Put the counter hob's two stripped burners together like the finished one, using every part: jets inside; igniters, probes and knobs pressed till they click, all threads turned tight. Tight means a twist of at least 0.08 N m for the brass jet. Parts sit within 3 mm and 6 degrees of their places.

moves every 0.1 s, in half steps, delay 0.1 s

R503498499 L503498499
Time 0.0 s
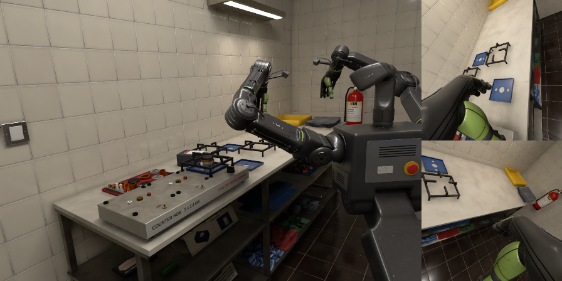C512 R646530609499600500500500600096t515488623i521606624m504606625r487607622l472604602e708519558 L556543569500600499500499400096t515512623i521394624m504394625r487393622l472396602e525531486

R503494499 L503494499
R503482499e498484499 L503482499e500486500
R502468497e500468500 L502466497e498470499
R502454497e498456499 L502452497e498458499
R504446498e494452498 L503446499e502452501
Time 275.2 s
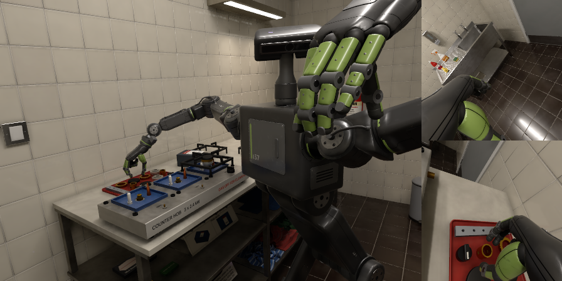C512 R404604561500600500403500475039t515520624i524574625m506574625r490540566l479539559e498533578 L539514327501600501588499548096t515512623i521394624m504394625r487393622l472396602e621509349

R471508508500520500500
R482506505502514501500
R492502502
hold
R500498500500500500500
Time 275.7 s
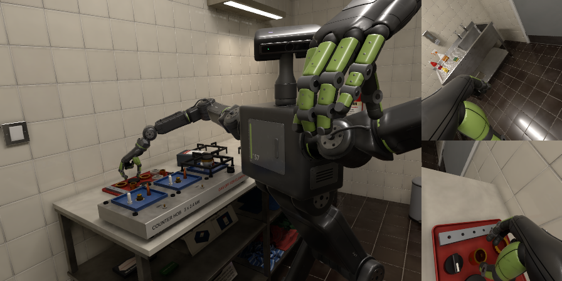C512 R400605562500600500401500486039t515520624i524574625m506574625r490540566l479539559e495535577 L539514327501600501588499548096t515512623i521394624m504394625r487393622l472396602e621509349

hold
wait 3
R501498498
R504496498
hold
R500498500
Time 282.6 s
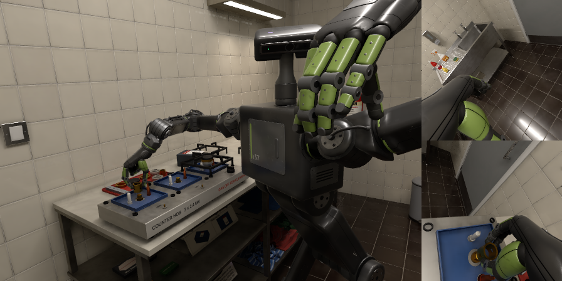C512 R427591492501600500401501486024t515527624i524565626m506565625r490543556l478542551e479547568 L539514327501600501588499548096t515512623i521394624m504394625r487393622l472396602e621509349

R503506499494500501500
R504506500494500501500
R502506501
R502506501
R500506500498500499500
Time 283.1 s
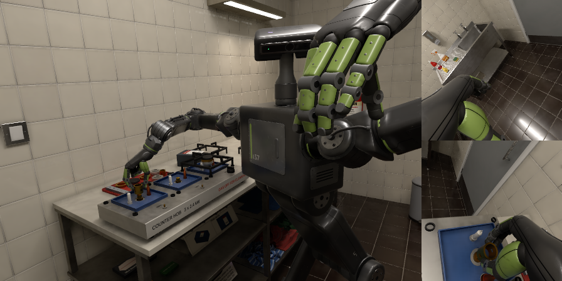C512 R427593492500600496401499486024t515527624i524565626m506565625r490543556l478542551e481545569 L539514327501600501588499548096t515512623i521394624m504394625r487393622l472396602e621509349

R500506500
R500508500
R500508500
R500508500
R499510502
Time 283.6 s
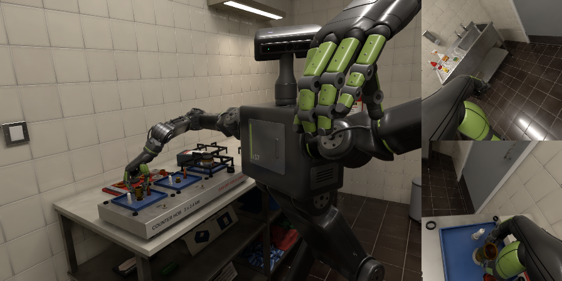C512 R427595492500600495401500486024t515527624i524565626m506565625r490543556l478542551e481545569 L539514327501600501588499548096t515512623i521394624m504394625r487393622l472396602e621509349

R502510501
R502508501
R500508500
R499508502
R500508500
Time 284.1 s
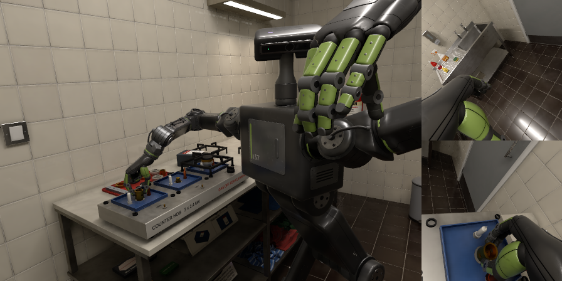C512 R427598492500600496401500486024t515527624i524565626m506565625r490543556l478542551e481546569 L539514327501600501588499548096t515512623i521394624m504394625r487393622l472396602e621509349

R500508500
R500506500
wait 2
Rt501509498i499494498m500497499
R500500500t500499500i500499500m500499500
Rt500498500i500502500m500502500
R500498500t500496500i500504500m500504500
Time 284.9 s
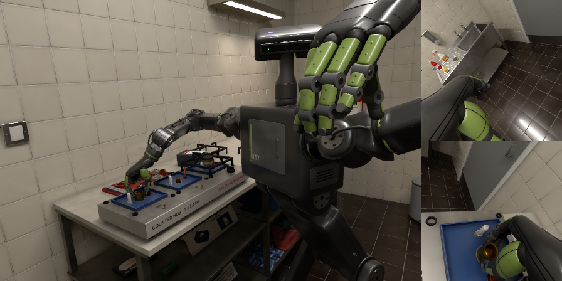C512 R427599492500600496401500486026t515525625i524566626m506566625r490543556l478542551e481546569 L539514327501600501588499548096t515512623i521394624m504394625r487393622l472396602e621509349

Rt500491500i500512500m500511500r500499502l500499501
R500494500r500497503l501498505
R500478500t500495500i500506500r500498506l500499504
R499456502t500499500r500499504l501498504
R496434509502498501500l500499504
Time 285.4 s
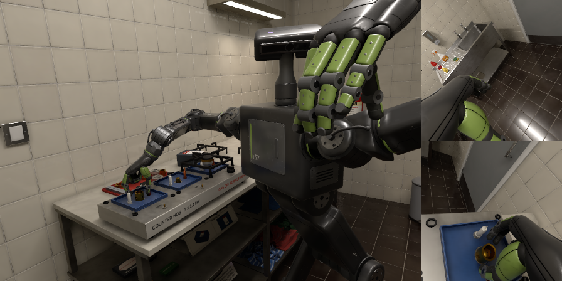C512 R427595492500600495401500486046t515516625i524577626m506577625r490540561l478540555e481545569 L539514327501600501588499548096t515512623i521394624m504394625r487393622l472396602e621509349

R491426521502496501500r500500502l501499504
R478446553500492500500r500500502
R466478583501488498500r500500502e559450533
R463502602500486500500r500500502l500500501e571452534
R468514605500486500500r500500502e566456526
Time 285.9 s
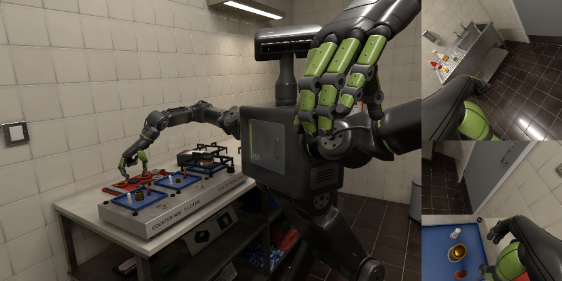C512 R421585508501600496403500477045t515516625i524577626m506577625r490540564l479539559e492535575 L539514327501600501588499548096t515512623i521394624m504394625r487393622l472396602e621509349

R476520608502486501500r500500502e559460519
R482524605502486501500e549466512
R494520606502486501500
R510522606502486501500
R524520603502486501500
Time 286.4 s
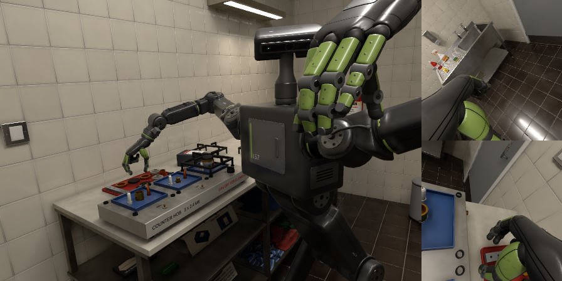C512 R418591537501600497406500465045t515516625i524577626m506577625r490540566l479539560e506526579 L539514327501600501588499548096t515512623i521394624m504394625r487393622l472396602e621509349

R533520600502486501500
R539520599503486499500
R538522600503486499500
R524522603503486499500
R511522605502486501500
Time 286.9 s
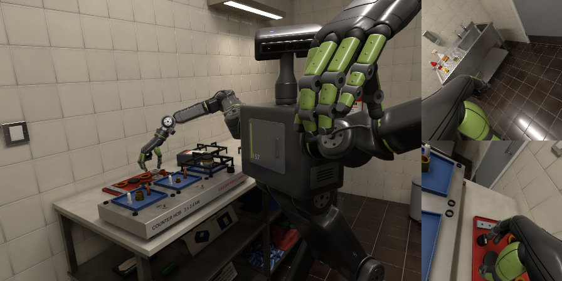C512 R427597564501600498411500454045t515516625i524577626m506577625r490540566l479539560e518528582 L539514327501600501588499547096t515512623i521394624m504394625r487393622l472396602e621509349

R501522605503484499500
R499520606503484499500
R499520606503486499500
R500520604504488500500
R500518593504488500500
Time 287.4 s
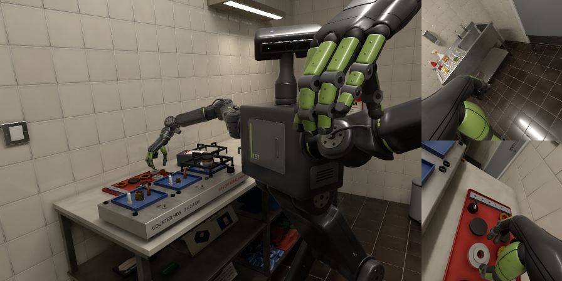C512 R427602590501600499417500444045t515516625i524577626m506577625r490540566l479539560e514537582 L539514327501600501588499548096t515512623i521394624m504394625r487393622l472396602e621509349

R498514577502490501500
R499508557502492501500
R500506538
R500502519
hold
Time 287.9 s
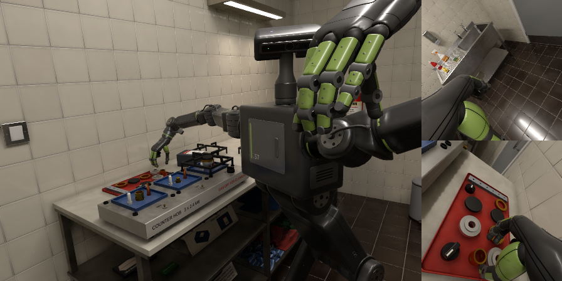C512 R427605606499600500421499438045t515516625i524577626m506577625r490540566l479539560e502542580 L539514327501600501588499548096t515512623i521394624m504394625r487393622l472396602e621509349

hold
hold
hold
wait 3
R500506496
R502516497
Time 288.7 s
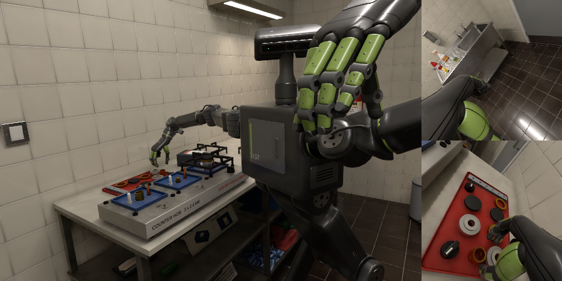C512 R427606606500600500421500439045t515516625i524577626m506577625r490540566l479539560e501542579 L539514327501600501588499548096t515512623i521394624m504394625r487393622l472396602e621509349

R502522497
R499526497501500498500
R499528497e489520498
R499528497
R499522497
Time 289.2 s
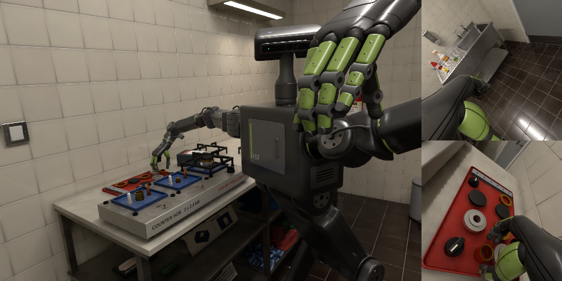C512 R428614606500600500421501438045t515516625i524577626m506577625r490540566l479539560e499546579 L539514327501600501588499548096t515512623i521394624m504394625r487393622l472396602e621509349

R501514498
hold
hold
hold
R499498497t500505500i500494500m500496501
hold
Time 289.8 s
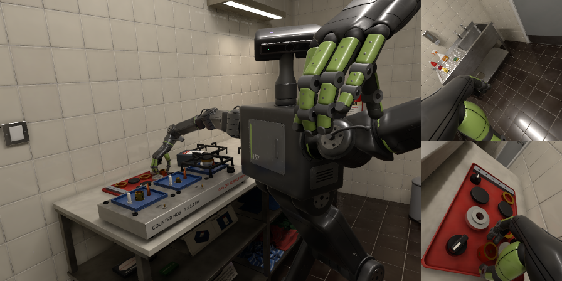C512 R428616606500600501421501438044t515517625i524576626m506576625r490540566l479539560e499546578 L539514327501600501588499548096t515512623i521394624m504394625r487393622l472396602e621509349

Rt500505500i500494500m500495500
Rt500505500i500494500m500494500
Rt500505500i500494500m500494500
Rt500505500i500494500m500495500
Rt500505500i500494500m500494500
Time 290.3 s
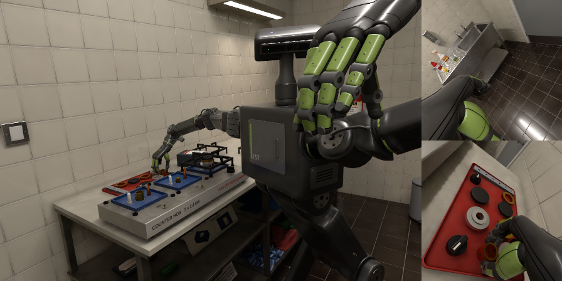C512 R428616606500600501421501438027t515524625i524566626m506568626r490540566l479539560e499546578 L539514327501600501588499548096t515512623i521394624m504394625r487393622l472396602e621509349

Rt500500499i500499500m500494500
Rt501504499i499496499m500498499
Rt501512497i499494498m500497498r500500498l500501499
Rt501517497i499493498m500496498r500500497l501500497
Rt501515497m500495498l501501497
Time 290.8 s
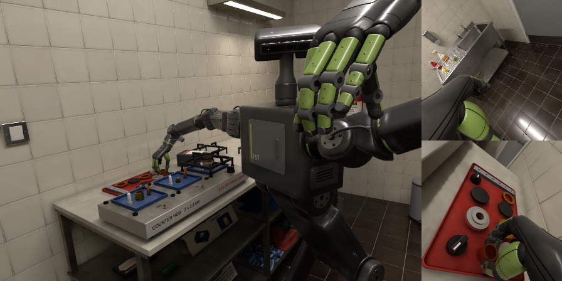C512 R428616606500600501421501438025t514525624i524564626m506565625r490540564l479539558e499546578 L539514327501600501588499548096t515512623i521394624m504394625r487393622l472396602e621509349

Rr500500497
Rr500500497l501500498
Rl500500498
Rt502513497r500500497l500500498
hold
R499486497r500501497l500501498
R499468497
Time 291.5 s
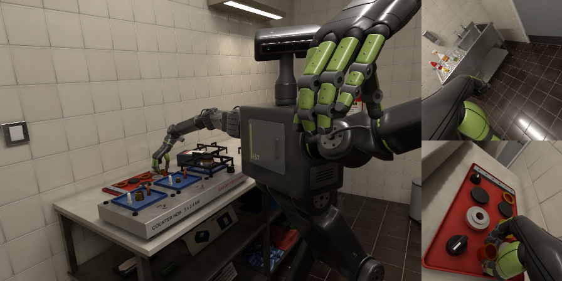C512 R428616606500600501421501438024t514526625i524565626m506566625r490540559l479540554e499546578 L539514327501600501588499548096t515512623i521394624m504394625r487393622l472396602e621509349

R503450492500494500500
R506442483500486500500r500501499l500501498
R512446470500476500500t502515496i498492497m500494497
R520456451500468500500t503517495i498491497m500493497r499501499
R524466440498462499500t503519495i498490497m500492497r499501499
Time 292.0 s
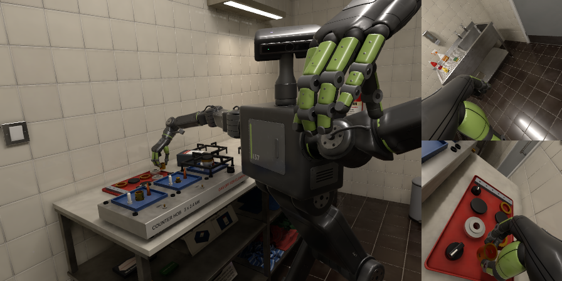C512 R429603602500600501430501429024t514526624i524565626m506565625r490541557l478541551e505543580 L539514327501600500588499548096t515512623i521394624m504394625r487393622l472396602e621509349

R526472434498462499500
R527474432498462499500t502518495r500501499
R528474430500462500500
R525474431500462500500
R524474432498462499500
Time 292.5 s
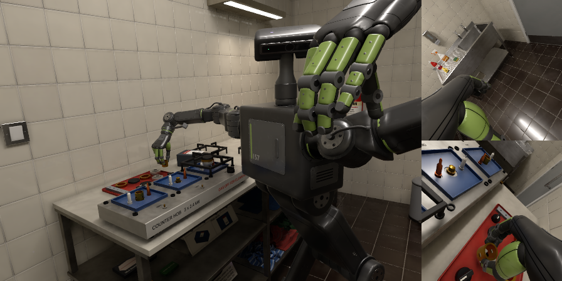C512 R436597586500600501456501410024t515526624i524565626m507565625r490542556l478541551e511541582 L539514327501600500588499548096t515512623i521394624m504394625r487393622l472396602e621509349

R523472431498462499500
R523474431498462499500
R524474432498462499500
R524474432498462499500
R526474434498462499500e497506501
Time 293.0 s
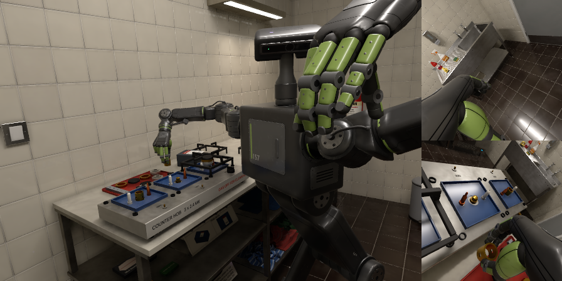C512 R443590567500600500493500400024t515526624i524565626m507565625r490543556l478541551e514540582 L539514327501600500588499548096t515512623i521394624m504394625r487393622l472396602e621509349

R527474432498462499500
R527474432500462500500
R526474434500462500500
R529476433498462499500
R529482433498462499500
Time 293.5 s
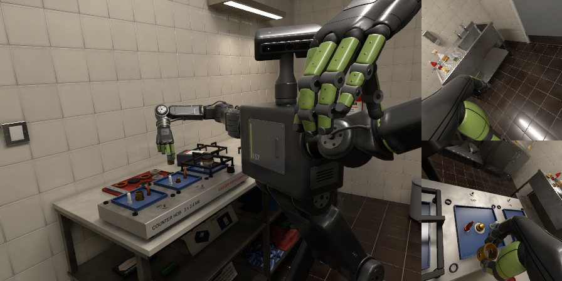C512 R451583549500600500529501404024t515526624i524565626m507565625r490543556l478541551e512541582 L539514327501600501588499548096t515512623i521394624m504394625r487393622l472396602e621509349

R529492436498462499500
R528500437499462497500
R522514450501468498500
R514530466500476500500
R508538484498484499500
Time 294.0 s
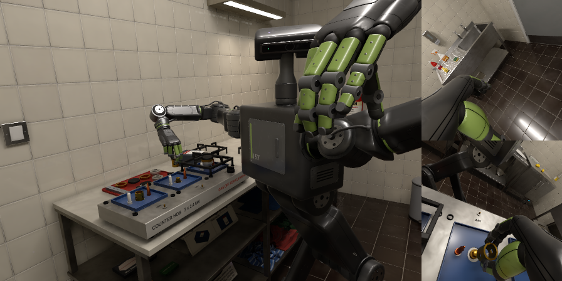C512 R458584534500600501558500419024t515526624i524565626m507565625r490543556l478541551e507540581 L539514327501600501588499548096t515512623i521394624m504394625r487393622l472396602e621509349

R503536495
R501526498
hold
hold
hold
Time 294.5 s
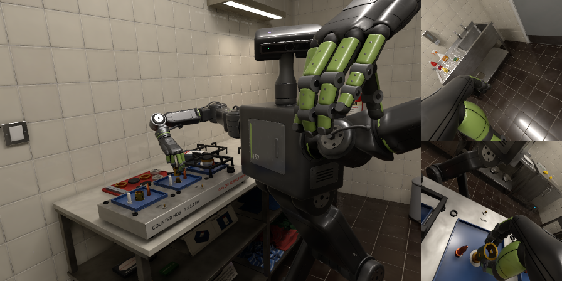C512 R459591532501600500562499421024t515526624i524565626m507565625r490543556l478541551e506540581 L539514327501600501588499548096t515512623i521394624m504394625r487393622l472396602e621509349

R498500499
R498504499
R497506501
R499506502
R500506500
R500506500
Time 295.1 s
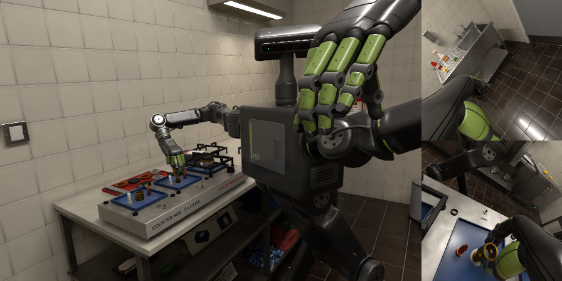C512 R459592533501600500562499422024t515526624i524565626m507565625r490543556l478541551e506540581 L539514327501600501588499548096t515512623i521394624m504394625r487393622l472396602e621509349

R498506499
R498506499
R500508500
R500510500
R500510500
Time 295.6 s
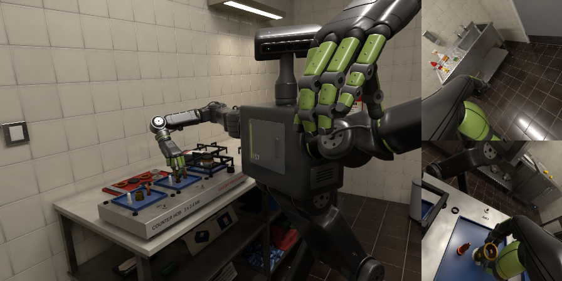C512 R459595533501600500562499421024t515526624i524565626m507565625r490543556l478541551e506540581 L539514327501600501588499548096t515512623i521394624m504394625r487393622l472396602e621509349

R498508499
R499508497
R499508497
R500508500e503506502
R500508500e502508501
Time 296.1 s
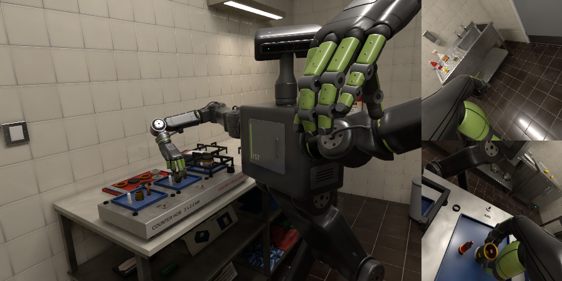C512 R459597532501600500562499421024t515526624i524565626m507565625r490543556l478541551e505540581 L539514327501600501588499548096t515512623i521394624m504394625r487393622l472396602e621509349

R500508500
R500508500
R498506499
hold
hold
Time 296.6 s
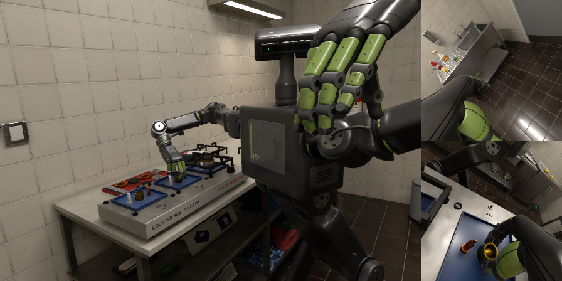C512 R459599533501600500562499421024t515526624i524565626m507565625r490543556l478541551e505541580 L539514327501600501588499548096t515512623i521394624m504394625r487393622l472396602e621509349

hold
Rt501513497i499492498m499494498
Rt500505499i500497499m500498499
R500498500t500499500i500501500m500501500
Rt500497500i500503500m501503500
Rt500495500i499505500m500505500
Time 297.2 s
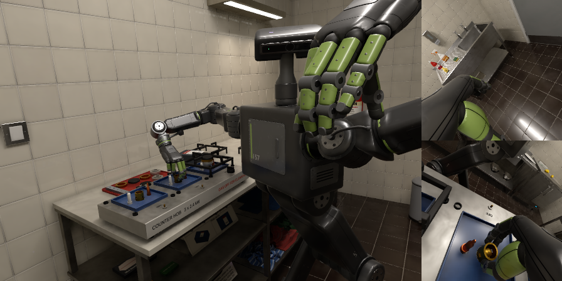C512 R459599533501600500562500421027t514525624i524566626m506567625r490543556l478541551e505541580 L539514327501600501588499548096t515512623i521394624m504394625r487393622l472396602e621509349

Rt501484500i500518500m500517500r500500503l500500503
Rt501480500i499523500m500522500r500499504l500499503
Rt500485500i500517500m500516500r500498507l501498506
Rr500499504l500499504
Rr500500504l500500503
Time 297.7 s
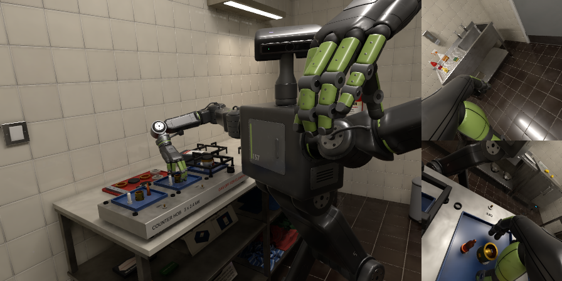C512 R459599533501600500562499421070t515504625i524590626m507589625r490541562l478540556e505541581 L539514327501600501588499548096t515512623i521394624m504394625r487393622l472396602e621509349

Rr500500502l500500502
Rr500500502
Rr500500502
Rl501500501
R498496499r500499501
R498478499
R500458500l500499501
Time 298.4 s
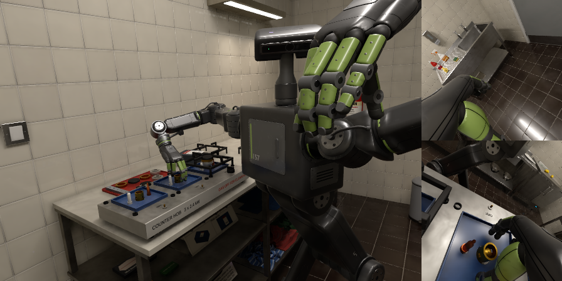C512 R459598533501600500562500421071t515504625i524590626m507589625r490540566l479540559e505541581 L539514327501600501588499548096t515512623i521394624m504394625r487393622l472396602e621509349

R498440503500502500500
R494434506500508500500
R489448514500520500500
R485470524500532500500
R479486532500536500500
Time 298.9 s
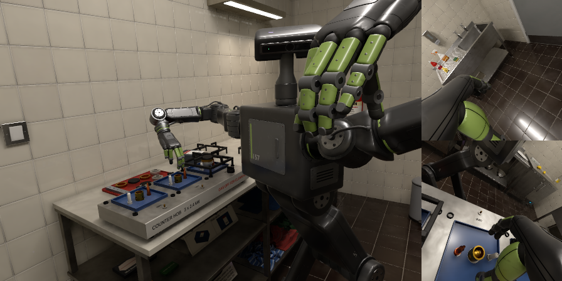C512 R457584536500600500551500414071t515504625i524590626m507589625r490540566l479539560e509541581 L539514327501600501588499548096t515512623i521394624m504394625r487393622l472396602e621509349

R473494538500538500500
R472500539500538500500
R471504541502536501500
R472508539502536501500e517506504
R474512540500538500500
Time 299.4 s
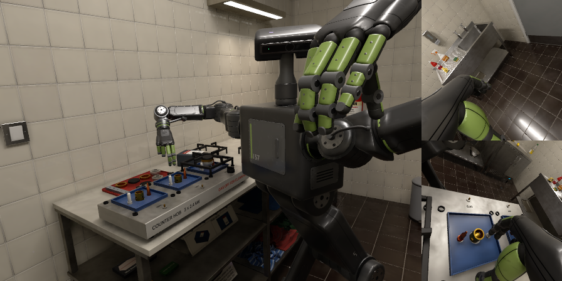C512 R450585546500600500518500402071t515504625i524590626m507589625r490540566l479539560e513541582 L539514327501600501588499548096t515512623i521394624m504394625r487393622l472396602e621509349

R474514540500538500500
R474516540502536501500
R473516538502536501500
R473516538502538501500
R473516538500538500500
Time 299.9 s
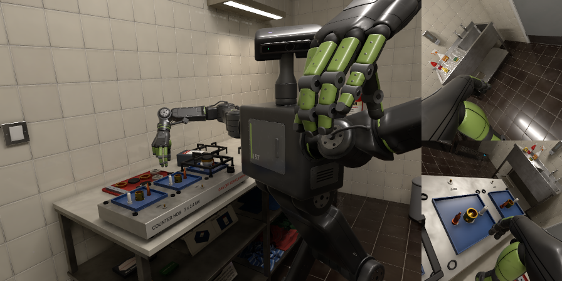C512 R443589556500600500487500401071t515504625i524590626m507589625r490540566l479539560e516541583 L539514327501600501588499548096t515512623i521394624m504394625r487393622l472396602e621509349

R475516539500536500500
R475518539502536501500
R475518539502538501500
R475518539502538501500
R475518539502538501500
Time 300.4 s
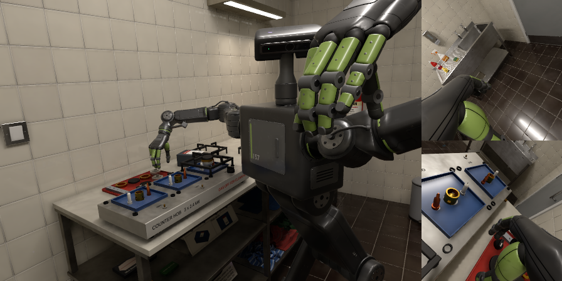C512 R436594568500600500451500413071t515504625i524590626m507589625r490540566l479539560e518540583 L539514327501600501588499548096t515512623i521394624m504394625r487393622l472396602e621509349

R475518539502536501500
R477518540500536500500
R476520537499538502500
R475522536501538503500
R476524534502538501500
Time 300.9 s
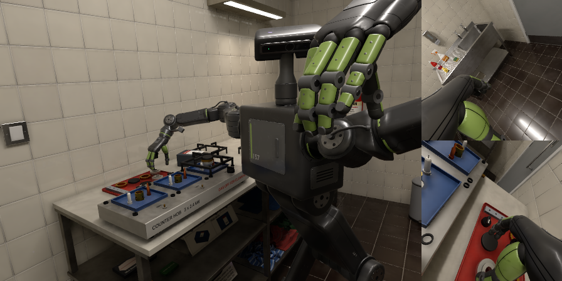C512 R430599578500600500426500432071t515504625i524590626m507589625r490540566l479539560e518540583 L539514327501600501588499548096t515512623i521394624m504394625r487393622l472396602e621509349

R476522534502536501500
R479520529500532500500
R482516524500526500500
R486512517502518501500
R491508511502512501500
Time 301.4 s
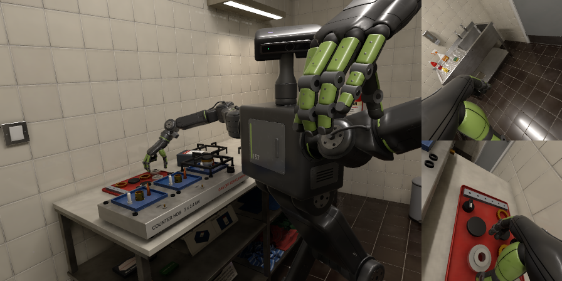C512 R425605587500600500409500458071t515504625i524590626m507589625r490540566l479539560e516540582 L539514327501600501588499548096t515512623i521394624m504394625r487393622l472396602e621509349

R497502505500508500500
hold
hold
hold
R499508497
R499518497
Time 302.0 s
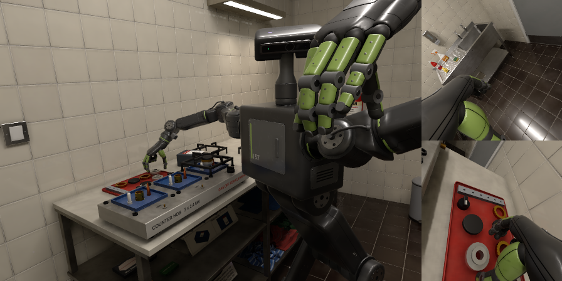C512 R424606588500600500408500461071t515504625i524590626m507589625r490540566l479539560e515540582 L539514327501600501588499548096t515512623i521394624m504394625r487393622l472396602e621509349

R499524497
R500526500
R500528500
R499528497
R499522497
